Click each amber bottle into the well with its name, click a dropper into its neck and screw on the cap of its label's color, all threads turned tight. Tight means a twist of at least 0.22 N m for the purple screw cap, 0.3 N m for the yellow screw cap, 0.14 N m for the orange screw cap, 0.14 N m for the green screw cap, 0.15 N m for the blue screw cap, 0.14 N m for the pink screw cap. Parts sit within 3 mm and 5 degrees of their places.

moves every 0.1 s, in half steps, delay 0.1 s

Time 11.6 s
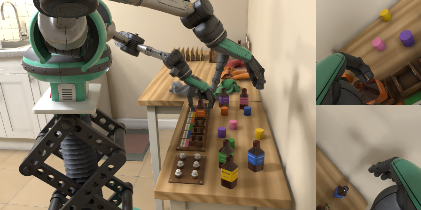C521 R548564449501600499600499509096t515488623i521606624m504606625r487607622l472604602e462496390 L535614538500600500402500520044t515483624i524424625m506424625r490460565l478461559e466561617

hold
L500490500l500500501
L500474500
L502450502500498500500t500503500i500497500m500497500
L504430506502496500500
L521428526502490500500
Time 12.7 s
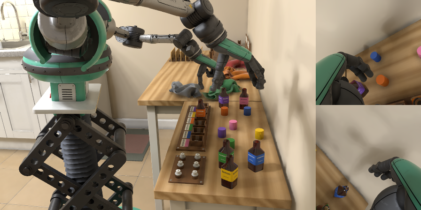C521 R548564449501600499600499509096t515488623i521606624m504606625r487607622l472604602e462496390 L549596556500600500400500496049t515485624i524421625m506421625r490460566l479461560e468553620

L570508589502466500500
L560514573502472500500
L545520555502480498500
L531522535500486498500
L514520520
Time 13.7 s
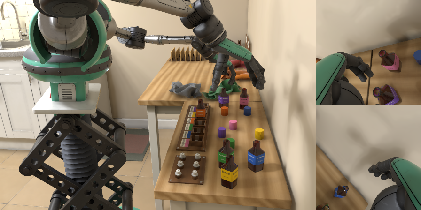C521 R548564449501600499600499509096t515488623i521606624m504606625r487607622l472604602e462496390 L566601576500600500404500471049t515485624i524421625m506421625r490460566l479461560e470554617

L502540500502498500500e500506496
L500558500
L500566498
L500556500
L500542500
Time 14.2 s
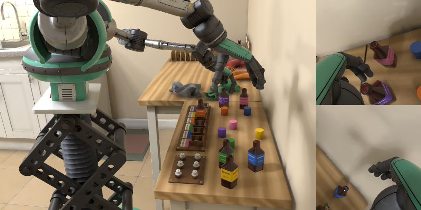C521 R548564449501600499600499509096t515488623i521606624m504606625r487607622l472604602e462496390 L566613576500600500405500470049t515485624i524421625m506421625r490460566l479461560e471556616

L500520500
hold
hold
Lt500496500i500503500m500503500
Lt500494500i500505500m500505500
Li500505500m500505500
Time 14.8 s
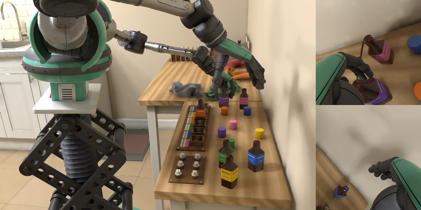C521 R548564449501600499600499509096t515488623i521606624m504606625r487607622l472604602e462496390 L566617576500600501405500470046t515484624i524422625m506422625r490460566l479461560e470558615

Lt500495500i500505500m500505500
Lt500496500i500505500m500505500
Lt500496500i500505500m500505500
Lt500496500i500505500m500505500
Lt500495499i500503499m500502499
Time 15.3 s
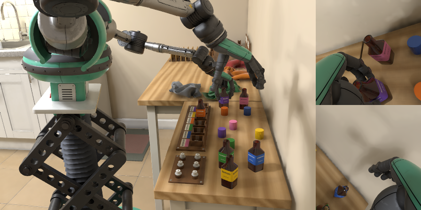C521 R548564449501600499600499509096t515488623i521606624m504606625r487607622l472604602e462496390 L566617576500600501405500470033t515478625i524429626m506429625r490460566l479461560e470558615

Lt502481495i499508498m500508497r500500498l500499498
Lt503468489i498514496m499514494r500500497l501500497
Lt504465487i498517495m499516494l501500497
Li498518495m499517494r500500497l501499497
Lr499500497l501500497
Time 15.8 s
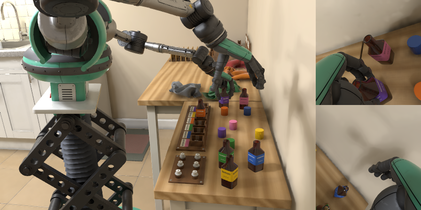C521 R548564449501600499600499509096t515488623i521606624m504606625r487607622l472604602e462496390 L566617576500600501405500470030t515475624i524430625m506430625r491460563l479461557e470558615

Ll500500498
Lr500500497l500500498
hold
L498490498500502500500t503466487m500517493r500499497l500499498
L498476498500504500500
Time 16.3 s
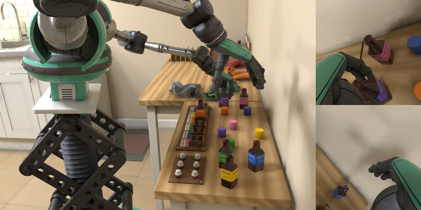C521 R548564449501600499600499509096t515488623i521606624m504606625r487607622l472604602e462496390 L566617576500600501405500470029t515475624i524431625m505431625r490460559l479460553e470558615

L488458496500512500500
L472446493498524500500r500499498l500499499
L446446489498536500500
L424458482500546500500
L414476478500548500500r499499499l500499499
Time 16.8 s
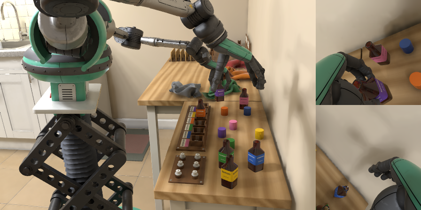C521 R548564449501600499600499509096t515488623i521606624m504606625r487607622l472604602e462496390 L559606574500600500401500488029t515475624i524431625m506431625r490458556l478459552e466554620

L418494478498544502500e445468539
L436506483498534502500e459474529
L456516489498524502500
L476518495500514502500
L490510498
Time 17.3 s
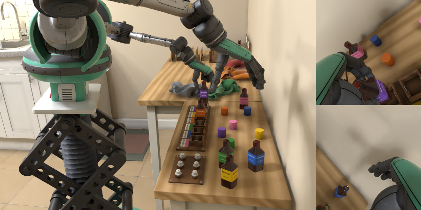C521 R548564449501600499600499509096t515488623i521606624m504606625r487607622l472604602e462496390 L543607570500600500402500519029t515475624i524431625m506431625r489458556l478458551e454548629

hold
hold
hold
L498508500498500500500
L498518500
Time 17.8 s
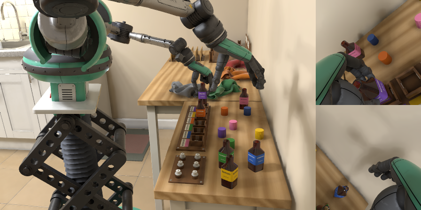C521 R548564449501600499600499509096t515488623i521606624m504606625r487607622l472604602e462496390 L542608570500600500402500520029t515475624i524431625m506431625r489458556l478458551e453548629

L498528502
L500528500
L498530500
L498528500
L500526500
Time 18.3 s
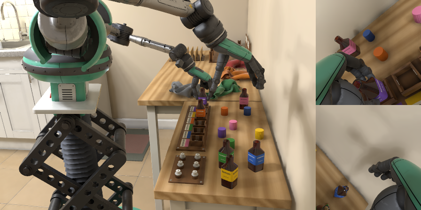C521 R548564449501600499600499509096t515488623i521606624m504606625r487607622l472604602e462496390 L542614570500600500402500520029t515475624i524431625m506431625r489458556l478458551e453550629

L498526500
L498528500
L498524502
L498514500500500502500
L496506502
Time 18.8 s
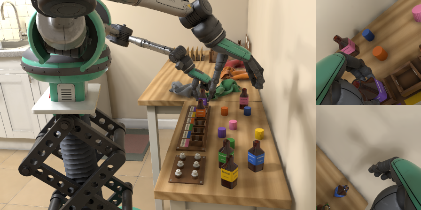C521 R547564449501600499600499509096t515488623i521606624m504606625r487607622l472604602e462496390 L542616570501600500402501520029t514476624i524432625m506431624r489458556l478458551e453551628

L498498500
L498490500
L498490500
hold
hold
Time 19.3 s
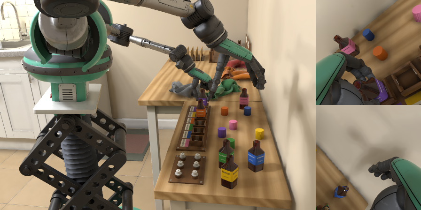C521 R548564449501600499600499509096t515488623i521606624m504606625r487607622l472604602e462496390 L542615570500600500402500520029t514475624i524431625m506431625r489458556l478458551e453551628

Lt502482495i498509498m500509497
Lt500501500i500501500m500501500
Li500499500m500499500
Lt500501500i500499500m500499500
Lt500501500i500498500m500498500
Lt500502500i500498500m500498500
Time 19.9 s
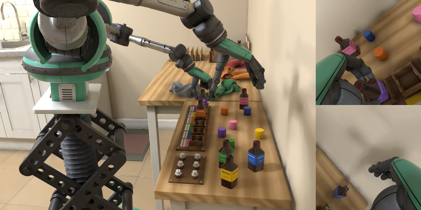C521 R548564449501600499600499509096t515488623i521606624m504606625r487607622l472604602e462496390 L542614570500600500402501520034t514478624i524429626m506428626r489458556l478458551e453550628

Lt500507500i500494500m500494500r500500503l501502502
Lt500505500i500495500r500501503l500501503
Lt501503500i499498500m500498500r500502507l501502506
Lr500500504l500501503
Lr500501503
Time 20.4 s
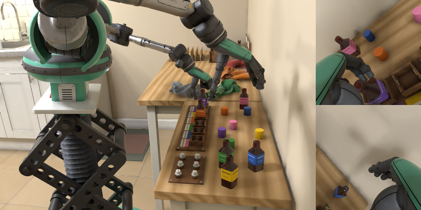C521 R548564449501600499600499509096t515488623i521606624m504606625r487607622l472604602e462496390 L542614570500600500402500520045t515483624i524424626m506423626r490459561l478460555e453550629

Lt500499500r500500502l501501503
hold
Lr500500502
Lr500500502l500500502
L500496500
L500482500
L500460500t500502500i500497500m500498500r500500501
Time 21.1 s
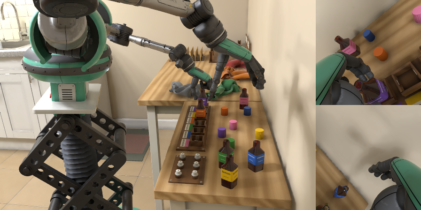C521 R548564449501600499600499509096t515488623i521606624m504606625r487607622l472604602e462496390 L542614570500600500402500520043t515482624i524424626m506424626r490459565l478461560e453550629

L502434500t500503500m500497500
L512418500500502500500
L544414499500506500500
L582422500500508500500e560490477
L614444500500510500500e585498458
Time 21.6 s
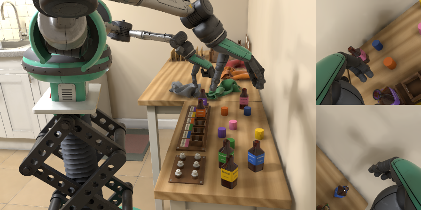C521 R547564449501600499600499509096t515488623i521606624m504606625r487607622l472604602e462496390 L545598570501600500402501521048t515485624i524422626m506421626r490459566l478461560e454546629

L628468497502512500500
L630496497502512500500
L624514497500512498500
L602532500500508498500
L578542500500506498500
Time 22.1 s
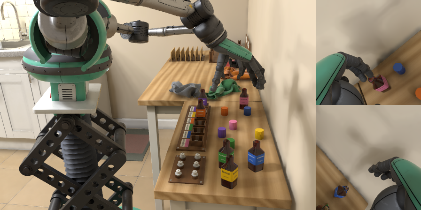C521 R548564449501600499600499509096t515488623i521606624m504606625r487607622l472604602e462496390 L575592569499600500405499531049t515485624i524421626m506421626r490459566l478461560e476548615

L548546501502504498500
L524542501
L508526502
L502512502500500498500
hold
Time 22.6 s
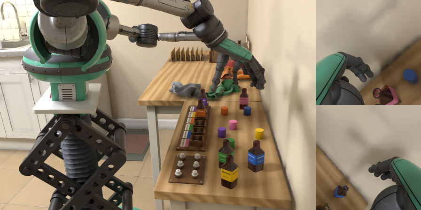C521 R548564449501600499600499509096t515488623i521606624m504606625r487607622l472604602e462496390 L587601569499600500406499534049t515485624i524421626m506421626r490459566l478461560e484550605

hold
hold
L498518500
L498538500
L498558500
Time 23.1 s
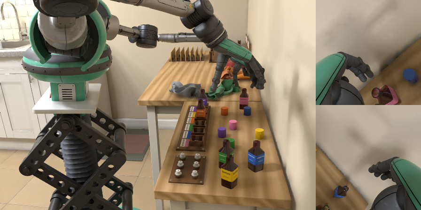C521 R548564449501600499600499509096t515488623i521606624m504606625r487607622l472604602e462496390 L587603569500600500406500535049t515485624i524421626m506421626r490459566l478461560e484551605

L500564500
L500558500
L500542500e502508492
L500520502500500498500e502500498
L500506502
